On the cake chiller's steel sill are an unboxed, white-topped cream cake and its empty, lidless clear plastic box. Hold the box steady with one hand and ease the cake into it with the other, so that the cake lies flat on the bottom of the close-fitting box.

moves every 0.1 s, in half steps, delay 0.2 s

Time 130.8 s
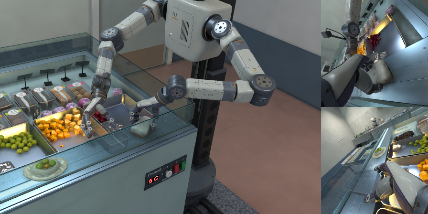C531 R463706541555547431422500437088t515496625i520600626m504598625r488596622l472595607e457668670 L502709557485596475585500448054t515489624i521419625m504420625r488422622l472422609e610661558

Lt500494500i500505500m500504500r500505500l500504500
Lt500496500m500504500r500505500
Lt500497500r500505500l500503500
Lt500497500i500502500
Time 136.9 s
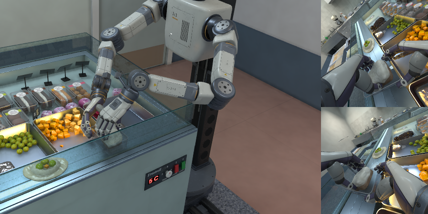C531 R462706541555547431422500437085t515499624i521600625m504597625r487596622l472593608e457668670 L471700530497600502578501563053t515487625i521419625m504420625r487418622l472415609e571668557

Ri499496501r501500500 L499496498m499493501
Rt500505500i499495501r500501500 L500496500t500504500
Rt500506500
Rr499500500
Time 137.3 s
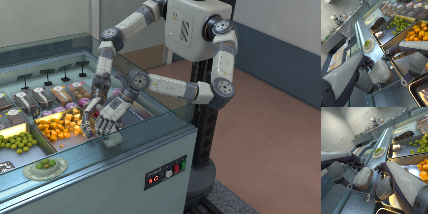C531 R462706541555547431422500437086t515498624i521600625m504597625r488597622l472593608e457668670 L470700530498600502578500563055t515488625i521417625m504418625r487418622l472415609e571668557

Rt500505501r500501500 Lm500495500
Rt500504501i500496501 Lt500497500i500501500m500500499r500505500l501505500
Rt500503501i500497501 Lt500492500i499504500m500503500
L500498497t500493500m500502500r500503500l500503500
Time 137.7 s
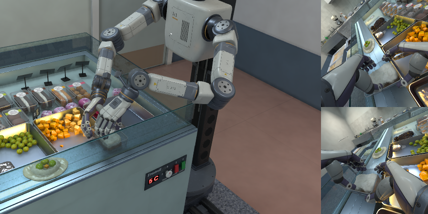C531 R463706541555547431422500437084t515499624i521599625m504597625r487598622l472593608e458668670 L470699530498600502578500563058t515489625i521416625m504416625r487418622l472416609e571667557

Rr500501500 L502490499t500500499i500499500m500499500r500497500l500497500
Rt500504500i500496501 L500478500t500512500i500491500m500492500r500488500l500491500
Rt500505500i500495501 L500470500t500514500i500490500m500491500r500487500l500490499
Rt500502500i500498500 L500454500t500511500i500492500m500493500r500490500l500491498
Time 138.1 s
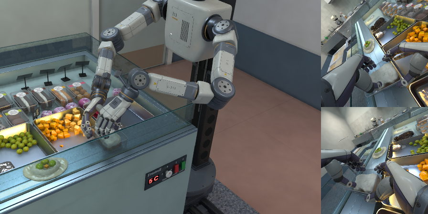C531 R462706541555547431422500437083t514499624i521599625m504596625r487599622l472593608e458668670 L471698530498600503578500563052t515485624i521418625m504417625r487420622l472417610e571667557

Rt500499500i500501500m500501500 L501438502t500509500i500493500m500493500r500492500l500492497
Rt500497500i500504500m500503500r500502500l500502499 L509420505495500507500t500508500i500493500m500493500r500493500l500493497
Rt500495500i500505500m500505500r500504500l500504498 L520414515488500514500t500506500e533474487
R500500503t500489499i500509498m500510500r500510498l500508496 L529418521485498520500l500498499
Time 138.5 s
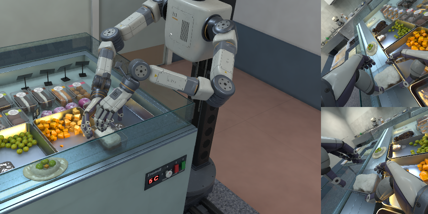C531 R463706541555547431422500437084t514499624i521599625m504596625r487599622l472593608e458668670 L471688530497600502578501563079t515500625i521406626m503406625r487405622l472405607e570664556

Rt501482494i500518490m500517494r500515494l499521488 L531428524483498521500
R495496507i500519488 L527448522486500518500
R487488515t500491495i500507495 L518464516490500513500
R478480524i500498501l500504497 L510478510493500508500
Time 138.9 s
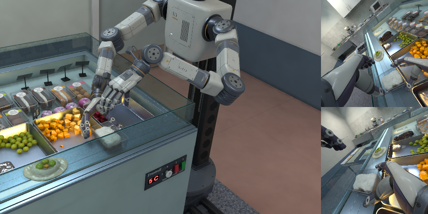C531 R463706541555547431422500437096t515484621i521615620m504611622r487613618l472605602e457668670 L476672534484598491576518563087t515504624i521402626m503402625r487402622l473403606e578660554

R473474531t500499499i500494504l500502498
R468462537l500501499 L501498502
R463448544
R463440547
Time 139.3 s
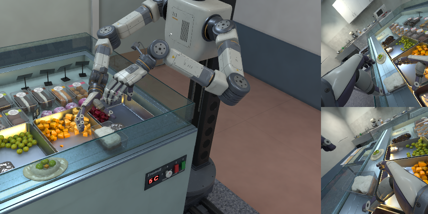C531 R458701546555547431422500437096t515479618i521616618m504616619r487616616l472612597e453667675 L477668535479597487575524562087t515504624i521402626m503402625r487402622l473403606e583660554

R468444543
R473454537e464456538
R480466526e474464525
R488480514e485478517
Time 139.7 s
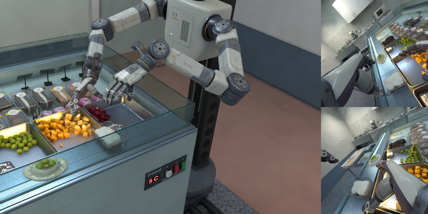C531 R451690555555547431422500438096t515479618i521615619m504616619r487616616l472611597e444662685 L477668535479597487575524562087t515504624i521402626m503402625r487402622l473403606e583660554

R495492507e495494507
hold
hold
hold
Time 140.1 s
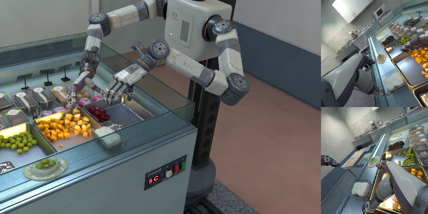C531 R449686558555547431422500437096t515479618i521615619m504616619r487616616l472611597e440657689 L477668535479597487575524562087t515504624i521402626m503402625r487402622l473403606e583660554

hold
hold
hold
hold
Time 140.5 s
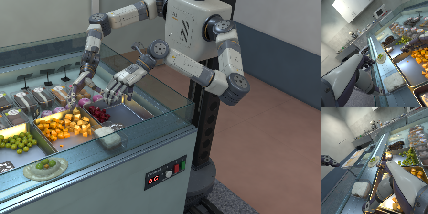C531 R449687558555547431422500437096t515479618i521615619m504616619r487616616l472611597e440657689 L477668535479597487575524562087t515504624i521402626m503402625r487402622l473403606e583660554

hold
hold
hold
hold
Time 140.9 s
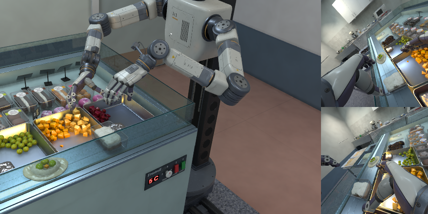C531 R449687558555547431422500437096t515479618i521615619m504616619r487616616l472611597e440657689 L478668535479597487575524562087t515504624i521402626m503402625r487402622l473403606e583660554

done
